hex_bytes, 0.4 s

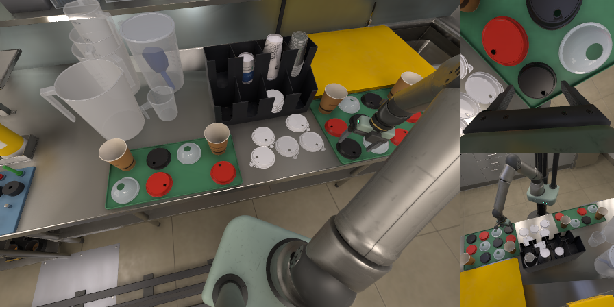R 480 628 402, -7 100 2, 94 8 -34, 98. Base. Head 20 60. Camera 672, 0 87 50, 100 0 0

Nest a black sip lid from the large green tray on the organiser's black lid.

8018138F38008008001C8800800800800800
